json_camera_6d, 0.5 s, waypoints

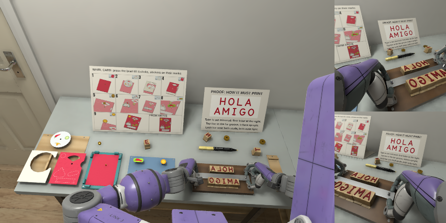R 319 276 955, -51 56 66, 5 -74 67, 9, tips 18 29 107, 18 63 109, 6 44 63, -10 43 56. L 122 264 954, 43 62 65, -4 74 -67, 10, tips 18 -29 106, 18 -64 108, 6 -45 63, -10 -43 55. Base. Camera 894, 5 -67 -74
{"right": {"position": [0.319, 0.276, 0.955], "rotation": [-0.861, -0.368, -0.351, 0.045, -0.743, 0.668], "gripper": 0.009, "thumb": [0.018, 0.029, 0.107], "index": [0.018, 0.063, 0.109], "middle": [0.006, 0.044, 0.063], "ring": [-0.010, 0.043, 0.056]}, "left": {"position": [0.122, 0.264, 0.954], "rotation": [0.900, -0.262, -0.348, -0.045, 0.739, -0.672], "gripper": 0.010, "thumb": [0.018, -0.029, 0.106], "index": [0.018, -0.064, 0.108], "middle": [0.006, -0.045, 0.063], "ring": [-0.010, -0.043, 0.055]}, "base": [0.000, 0.000, 0.000]}

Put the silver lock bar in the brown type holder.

{"right": {"position": [0.319, 0.274, 0.954], "rotation": [-0.861, -0.367, -0.350, 0.045, -0.743, 0.668], "gripper": 0.013, "thumb": [0.018, 0.026, 0.107], "index": [0.018, 0.066, 0.108], "middle": [0.006, 0.044, 0.063], "ring": [-0.010, 0.043, 0.056]}, "left": {"position": [0.122, 0.264, 0.954], "rotation": [0.901, -0.262, -0.346, -0.045, 0.737, -0.674], "gripper": 0.013, "thumb": [0.018, -0.026, 0.107], "index": [0.018, -0.065, 0.108], "middle": [0.006, -0.045, 0.063], "ring": [-0.010, -0.043, 0.055]}, "base": [0.000, 0.000, 0.000]}
